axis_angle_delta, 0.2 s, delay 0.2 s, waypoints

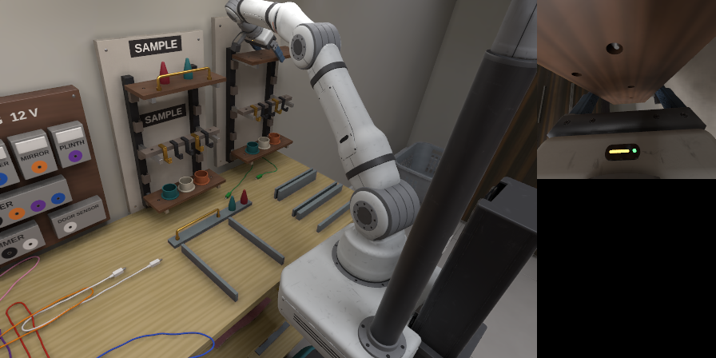R 740 -271 500, 7 -71 -70, 100 9 2, 99. Base. Camera -169 586 793, 59 -59 -55, -67 -74 8

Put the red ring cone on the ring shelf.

position: 0.0 0.7 0.6; rotation: 0.41 -0.83 0.38 0.1; gripper: 10.6
base: 0.0 0.0 0.0
